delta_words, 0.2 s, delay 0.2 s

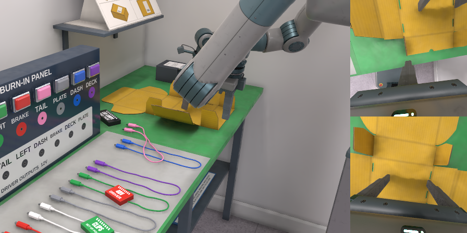R 105 591 1513, -12 99 8, 39 -3 92, 128. L 219 562 1310, 0 98 18, 38 -17 91, 0. Base. Camera 629, 3 40 91, 100 -7 0

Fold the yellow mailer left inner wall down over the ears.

R down 37 near 2 tipaway 0 L left 11 down 21 away 5 tipaway 0 B500500500
